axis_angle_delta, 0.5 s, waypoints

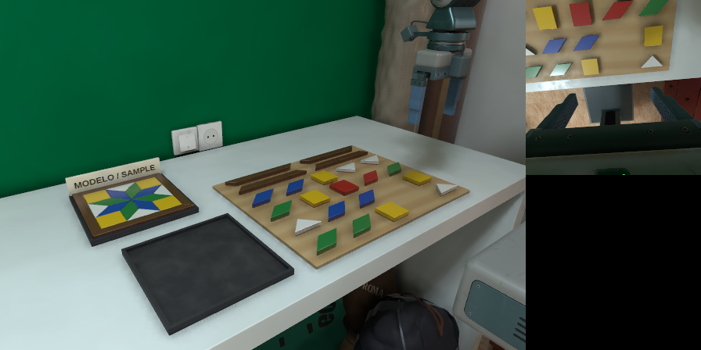R 412 -70 220, 0 0 -100, 0 -100 0, 110. Base. Camera 13 617 418, 75 -52 -42, -57 -82 0

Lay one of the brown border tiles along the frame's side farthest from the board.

position: 6.5 -0.4 -2.4; rotation: 0.00 0.00 -1.00 16.3
base: 0.0 0.0 0.0
